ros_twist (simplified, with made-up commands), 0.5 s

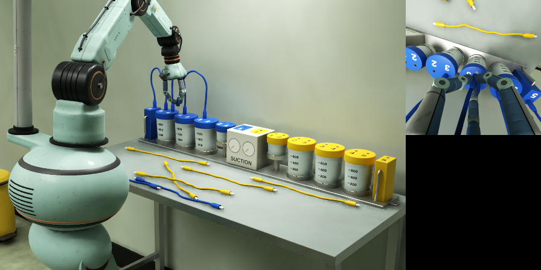R 593 194 210, 9 -10 -99, 24 97 -8, 8, tips 0 -10 144, 11 7 145, -11 7 145. Base. Camera -971 -1304 676, 72 63 -27, 66 -75 0

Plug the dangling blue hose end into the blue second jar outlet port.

twist: {linear: {x: 0.110, y: -0.026, z: -0.019}, angular: {x: -0.13, y: -0.10, z: 0.04}}
gripper: {position: 0.044}
thumb: {thumb_x: 0.000, thumb_y: 0.000, thumb_z: 0.000}
index: {index_x: 0.000, index_y: 0.000, index_z: 0.000}
middle: {middle_x: 0.000, middle_y: 0.000, middle_z: 0.000}
cmd_vel: {linear: {x: 0.000, y: 0.000}, angular: {z: 0.000}}
